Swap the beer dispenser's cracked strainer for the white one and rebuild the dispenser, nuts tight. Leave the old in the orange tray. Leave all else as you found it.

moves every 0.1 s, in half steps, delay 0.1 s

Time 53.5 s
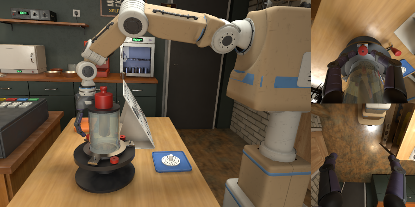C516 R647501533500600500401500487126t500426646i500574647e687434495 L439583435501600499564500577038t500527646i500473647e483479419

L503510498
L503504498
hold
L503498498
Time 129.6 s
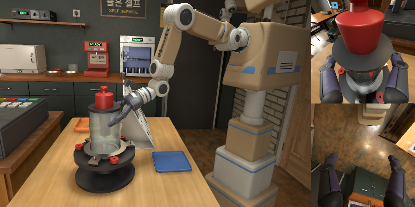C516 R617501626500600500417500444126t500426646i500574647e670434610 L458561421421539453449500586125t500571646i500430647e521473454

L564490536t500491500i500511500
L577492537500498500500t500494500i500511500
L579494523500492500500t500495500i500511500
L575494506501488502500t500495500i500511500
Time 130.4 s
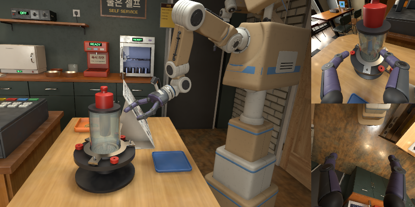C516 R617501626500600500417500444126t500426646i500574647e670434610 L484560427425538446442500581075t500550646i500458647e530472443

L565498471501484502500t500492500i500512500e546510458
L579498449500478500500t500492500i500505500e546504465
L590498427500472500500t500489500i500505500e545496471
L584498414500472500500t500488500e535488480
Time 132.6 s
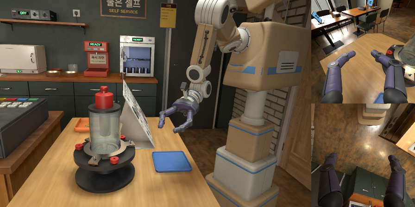C516 R619501623500600500416500445126t500426646i500574647e671434606 L512560399446538425419500559038t500528646i500473647e545471429

B470519475
B464523471
B460526468
B457528465
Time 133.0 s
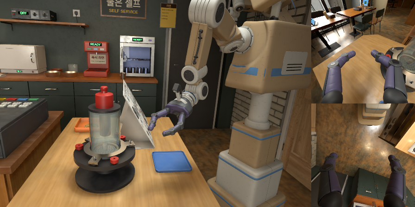C516 R626501610500600500413500451126t500426646i500574647e677434589 L503560393441539429424500564038t500528646i500473647e538471421

B454530462
B451532459
B450533459
B450533459
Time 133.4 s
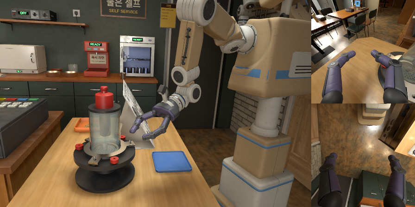C516 R636501587500600500408500461126t500426646i500574647e684434561 L489560386433539437431500573038t500528646i500473647e527471410

B449534458
B450533458
B452532461
B454530463
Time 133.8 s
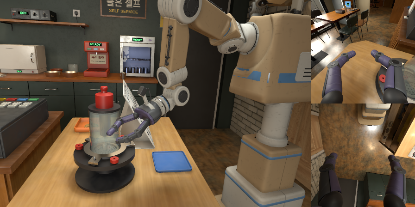C516 R643501562500600500404500473126t500426646i500574647e687434530 L473560380426539445441500581038t500528646i500473647e513471399

B457528465
B461525468
B466522471
B471519476
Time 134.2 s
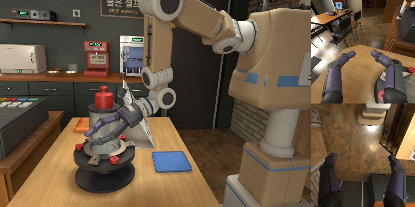C516 R646501540500600500401500483126t500426646i500574647e688434504 L458560377420539453449500586038t500528646i500473647e501471391

B476515481
B482512485
B488508490
B494504495
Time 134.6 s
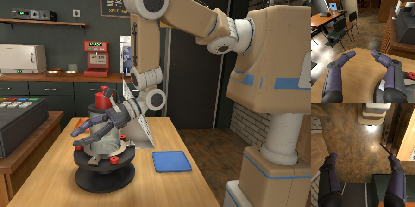C516 R647501526500600500401500489126t500426646i500574647e686434488 L450560376418539458455500589038t500528646i500473647e493471388

hold
hold
hold
hold
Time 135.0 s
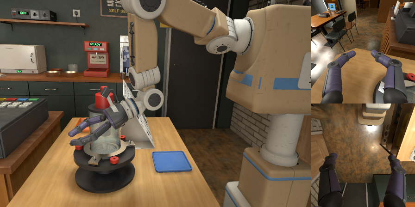C516 R648501525500600500400500490126t500426646i500574647e686434486 L448560376417539459456500590038t500528646i500473647e492471387

hold
hold
hold
L487492509505504489500
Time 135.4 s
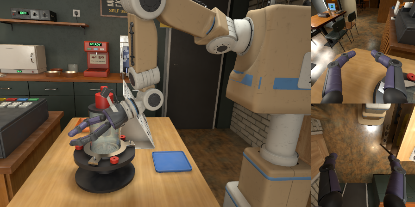C516 R647501525500600500400500490126t500426646i500574647e686434486 L448560376417539459456500590038t500528646i500473647e491471387

L467488523510510476500
L448488544517516459500
L434492570524524444500
L433498586525528434500
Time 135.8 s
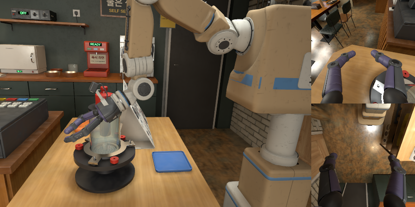C516 R647501525500600500400500490126t500426646i500574647e686434486 L442560381423555467461501592038t500528646i500473647e491460396

L441508593523530428500
L454524595520530427500
L470538597515528431500
L483548595510524434500
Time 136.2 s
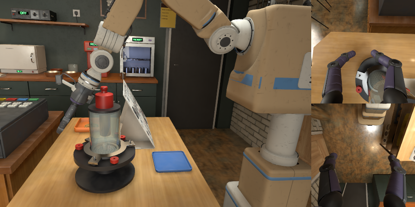C516 R647501525500600500400500490126t500426646i500574647e686434486 L429563401455589491482501598038t500528646i500473647e492454402

L493550588506520442500
L501542568505516458500
L504528541503510473500
L505512518502504486500
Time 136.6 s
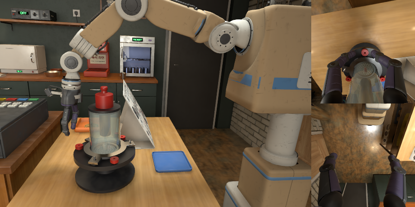C516 R647501525500600500400500490126t500426646i500574647e686434486 L427574420494600499498501600038t500528646i500473647e482471415

hold
hold
hold
hold
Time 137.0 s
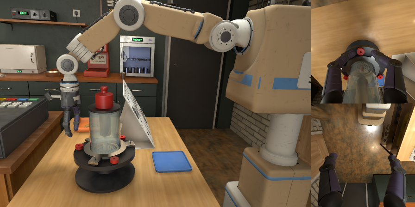C516 R647501525500600500400500490126t500426646i500574647e687434486 L428576422500600500500500600038t500528646i500473647e480475418

hold
hold
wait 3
L505496497
hold
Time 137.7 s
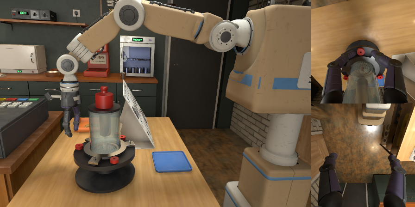C516 R647501525500600500400500490126t500426646i500574647e686434486 L428576423500600500500500600038t500528646i500473647e480475418

hold
hold
L513508494
L525522490500496500500
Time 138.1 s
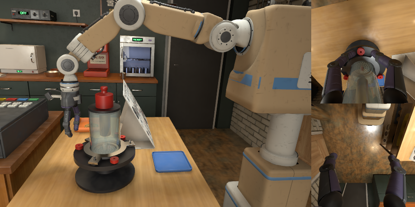C516 R647501525500600500400500490126t500426646i500574647e686434486 L428576422500600500500500600038t500528646i500473647e481475418

L530532487
L530532487503496500500
L520534491
L509532496500498500500
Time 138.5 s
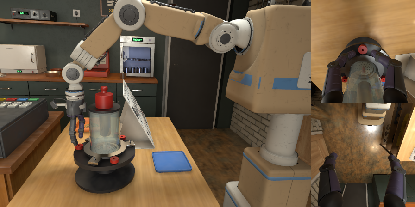C516 R647501525500600500400500490126t500426646i500574647e686434486 L434583420500600501497499600038t500528646i500473647e481476415

L503526498
L502516499
L503506498
L503500498
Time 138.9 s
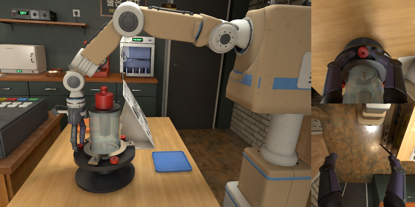C516 R647501525500600500400500490126t500426646i500574647e686434486 L434589420501600500496500600038t500528646i500473647e480480416

hold
hold
Lt500495500i500506500
hold
Lt500495500
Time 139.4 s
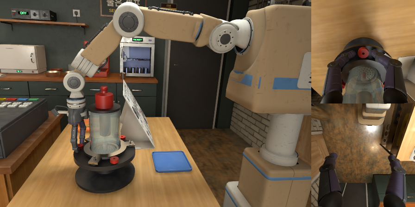C516 R647501525500600500400500490126t500426646i500574647e686434486 L434589420500600500496500600036t500527646i500474647e480481416

Lt500495500i500506500
Lt500495500i500506500
Lt500495500i500506500
Lt500497499i500505498
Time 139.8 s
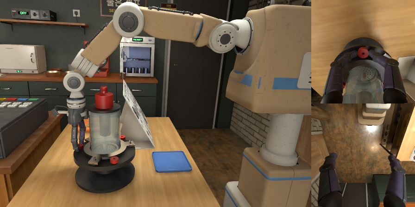C516 R647501525500600500400500490126t500426646i500574647e686434486 L434589420500600500496500600024t500521646i500480647e480481416

Lt500492497i500512495
Lt500487495i500519492
Lt500487495i500519492
L503492498t500486495i500520492
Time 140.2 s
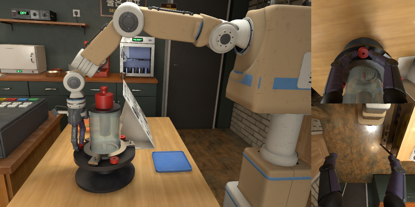C516 R647501525500600500400500490126t500426646i500574647e686434486 L434589420500600500496500600021t500520646i500482647e480481416

L502472496
L502452499
L506452515
L510464532
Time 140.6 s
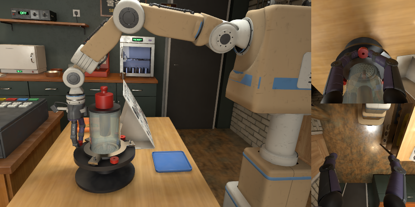C516 R647501525500600500400500490126t500426646i500574647e686434486 L434584420500600500496500600021t500519646i500482646e481477415

L514476544500500500500
L519486548
L523496547
L522504538
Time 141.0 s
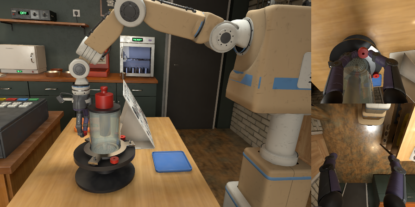C516 R647501525500600500400500490126t500426646i500574647e686434486 L436579429500600500496500600021t500519646i500482646e481472417

L516510523
L509512506
hold
hold
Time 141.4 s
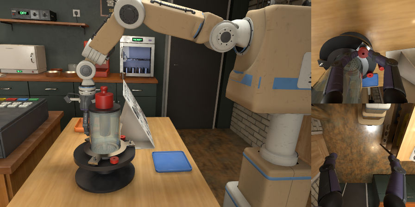C516 R647501525500600500400500490126t500426646i500574647e686434486 L439581435500600500496500600021t500519646i500482646e481473418

hold
hold
L505498497
L508500497
L506504498
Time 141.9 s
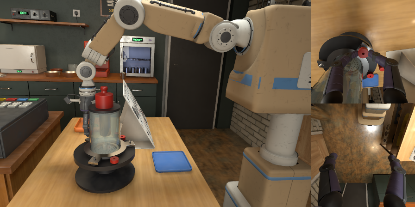C516 R647501525500600500400500490126t500426646i500574647e686434486 L439582434500600500496500600021t500519646i500482646e481474418

L504506499
L503508498
L505510497
L505506497500498503500
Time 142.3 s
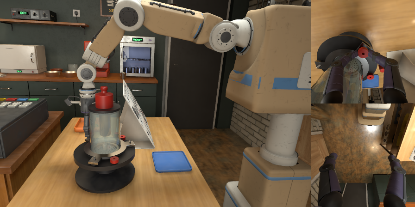C516 R647501525500600500400500490126t500426646i500574647e686434486 L439584435500600500496500600021t500519646i500482646e481475418

hold
L505496497500500500500
hold
hold
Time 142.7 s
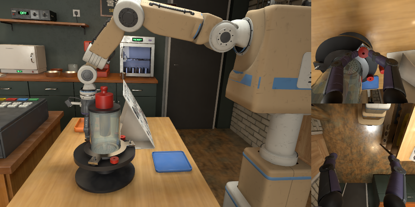C516 R647501525500600500400500490126t500426646i500574647e687434486 L439585435499600500496500600021t500519646i500482646e480475418

L505498497499546498500
L505498494499592498500
L505498494499610498500
L507498495500610500500
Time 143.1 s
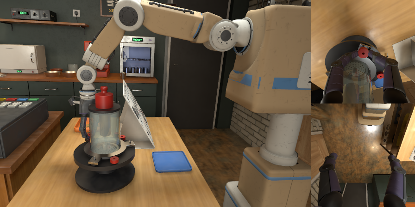C516 R647501525500600500400500490126t500426646i500574647e687434486 L439585435500600500536500593021t500519646i500482646e480475420

L507498495500614500500
L507498495500604500500
L507498495499568498500
L508498497500528497500
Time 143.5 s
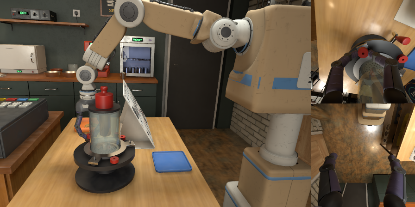C516 R647501525500600500400500490126t500426646i500574647e687434486 L439585434499600500590501543020t500519646i500482647e481473424

hold
hold
L503496498500500500500
hold
hold
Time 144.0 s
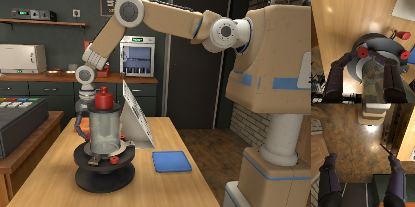C516 R647501525500600500400500490126t500426646i500574647e687434486 L439585435500600500593500538020t500518646i500481647e481473424

hold
L503496498
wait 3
Lt500488495i500519493
Lt500494498i500510497
Lt500501500i500500501
Lt500502500i500498500
Lt500504500i500496500
hold
hold
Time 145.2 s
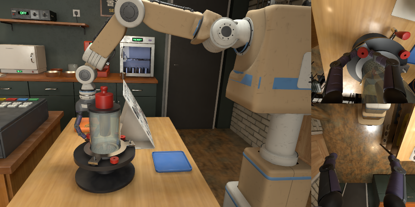C516 R647501525500600500400500490126t500426646i500574647e686434486 L439585435500600500593500538027t500522646i500478647e481473424

Lt500501500
Lt500501500
L502496499500486500500
L498498501500462500500
L498498504500446500500
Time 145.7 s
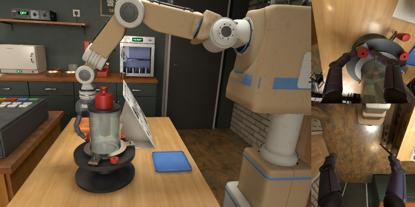C516 R647501525500600500400500490126t500426646i500574647e686434486 L439585435500600500590500545031t500524646i500477647e481473424

L496498505500440500500
L488496494501456502500
L480498478501480502500
L488496469499496498500
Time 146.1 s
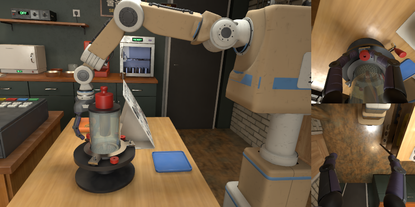C516 R647501525500600500400500490126t500426646i500574647e686434486 L437585435500600500568500573032t500525646i500477647e480476423

L506496467495500496500
L517498461489502491500t500491498
L519498455481502484500t500488498
L526498489t500486497
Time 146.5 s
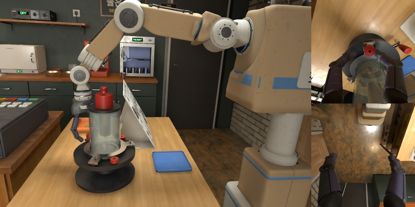C516 R648501525500600500400500490126t500426646i500574647e686434486 L438585429506600496568499573040t500533647i500477647e480477423

L542496546502500503500t500487497
L536494565511500512500t500496499
L511492546513500515500t500503501
L490494534510502510500i500503499
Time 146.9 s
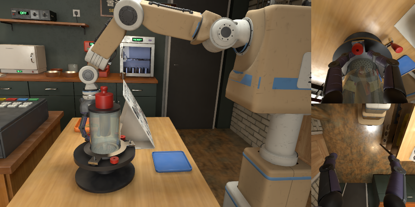C516 R647501525500600500400500490126t500426646i500574647e686434486 L444586436504600496567500574032t500519645i500471648e480474424

L478496542506502505500t500504501i500509498
L471498511i500515497
L464498452i500518496
L475496430502502499500i500514496
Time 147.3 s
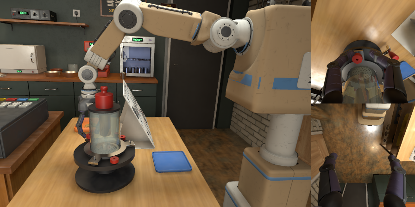C516 R647501526500600500400500490126t500426646i500574647e686434486 L438586439500600499568500574033t500524646i500474647e480476424

L503496444498502497500i500502499
L518496453489500491500i500497501
L518498456481500484500t500490498i500495502
L525498490488500489500t500488498
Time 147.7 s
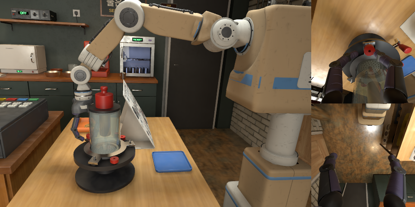C516 R648501525500600500400500490126t500426646i500574647e687434486 L438585429506600495568500573037t500532647i500479646e480477423

L542498546502500503500t500489498
L536494565511500512500t500496499
L509492545512500514500t500501500
L488494535510500510500t500503501e500506493
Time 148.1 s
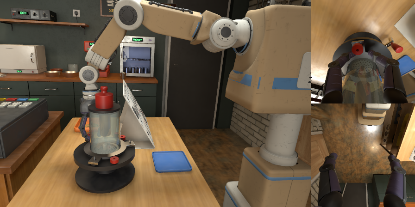C516 R647501525500600500400500490126t500426646i500574647e686434486 L444586436504600496568501574033t500520645i500471648e480474424

L478496542506502505500t500503501i500509498e496524501
L472498512i500515497
L464500452i500518497
L476496427500500497500i500514497
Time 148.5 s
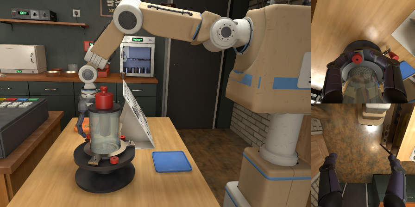C516 R647501526500600500400500490126t500426646i500574647e686434486 L438586439500600499568500573033t500524646i500474647e480477424

L504494446498500497500i500502500
L519496455489500491500i500497501
L518498456482500485500t500490498i500495501
L525498490t500488498
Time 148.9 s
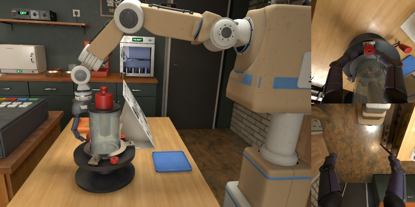C516 R648501525500600500400500490126t500426646i500574647e687434486 L438585429506600495568500573036t500532648i500479646e480477422

L540496547502500503500t500489497e504474512
L536494565511500512500t500497499
L512494548512500514500t500502500
L488494535511500509500t500504501
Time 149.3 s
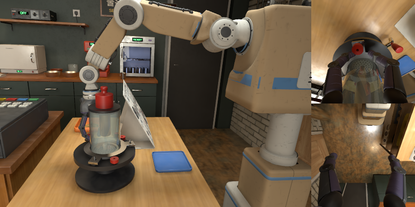C516 R647501525500600500400500490126t500426646i500574647e686434486 L444586436503600496568501574033t500520645i500471647e480474424

L478496542i500509499
L472498510i500516498
L464498452i500519497
L474496428500500500500i500514497
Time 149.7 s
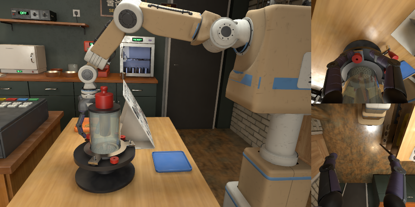C516 R647501526500600500400500490126t500426646i500574647e686434486 L438586439501600500568500574034t500524646i500474647e480476424

L503496444498502497500i500502499
L519498455489500491500i500497501
L518498456481500484500t500490498i500495501
L510498466485500486500t500488498
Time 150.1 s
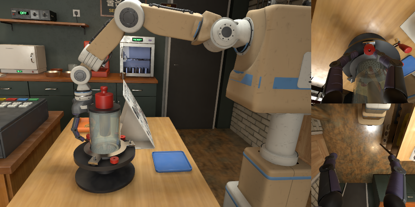C516 R648501525500600500400500490126t500426646i500574647e687434486 L438585429506600495568500573036t500532647i500479646e480477423

L506498481493500493500t500489498
Lt500497499
L506494498t500502500
hold
